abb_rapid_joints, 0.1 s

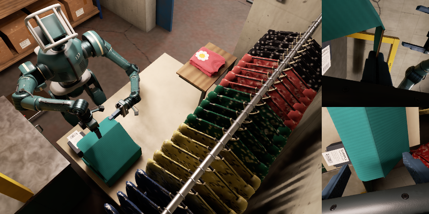R joints 121 20 -110 64 116 -91 -55, 569 -135 376, 10 1 -99, 99 9 10, 95. L joints 40 28 -38 93 119 -49 20, 509 -1 270, 13 -99 -1, -7 -2 100, 2. Torso joints 424. Base. Camera 1206 -268 1501, -39 37 -84, 66 75 3
T_ROB_R: MoveAbsJ [120.6,20.1,-109.7,64.1,116.0,-90.5,-55.2], vmax, fine, tool0;
T_ROB_R: g_MoveTo 95.0;
T_ROB_L: MoveAbsJ [39.6,28.4,-38.2,92.6,118.9,-48.9,20.3], vmax, fine, tool0;
T_ROB_L: g_MoveTo 2.1;
Set_torso [423.9];
Set_base [0.0,0.0,0.0];

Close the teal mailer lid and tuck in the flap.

T_ROB_L: MoveAbsJ [38.8,27.6,-37.2,92.0,118.2,-49.7,14.3], vmax, fine, tool0;
T_ROB_L: g_MoveTo 0.0;
Set_base [-0.1,0.2,0.0];
